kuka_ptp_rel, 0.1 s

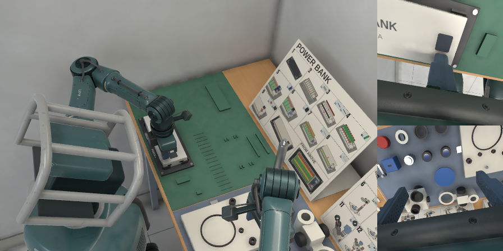R joints 141 42 -110 104 -50 98 -122, 376 -179 270, 0 0 -100, 0 100 0, 110. L joints 79 77 -74 139 92 -95 -118, 295 272 49, 0 0 -100, 0 -100 0, 0. Torso joints 248. Base. Camera 85 -511 1125, 23 61 -76, 93 -36 -1

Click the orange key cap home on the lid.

L: GRIP(0.2)
